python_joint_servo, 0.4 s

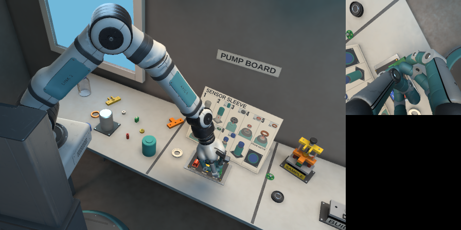R joints 70 36 109 -42 19 -111, 212 -572 892, -8 -40 -91, 17 90 -41, 16, tips 0 28 98, 19 -5 143, 6 -8 131, -5 -9 130, -19 -5 144. Torso joints 703. Base. Camera -483 -491 1754, 74 11 -67, 21 -98 6
arm.servo_j([1.220, 0.629, 1.906, -0.732, 0.324, -1.934])
arm.gripper.move(0.016)
arm.move_thumb(0.000, 0.028, 0.098)
arm.move_index(0.019, -0.005, 0.143)
arm.move_middle(0.006, -0.008, 0.131)
arm.move_ring(-0.005, -0.009, 0.130)
arm.move_little(-0.019, -0.005, 0.144)
torso.move(0.703)
base.move(0.000, 0.000, 0.000)

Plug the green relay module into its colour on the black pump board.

arm.servo_j([1.277, 0.830, 1.761, -0.887, 0.289, -1.758])
arm.move_index(0.012, -0.004, 0.140)
arm.move_middle(-0.003, -0.010, 0.126)
arm.move_ring(0.003, -0.010, 0.125)
arm.move_little(-0.011, -0.004, 0.140)
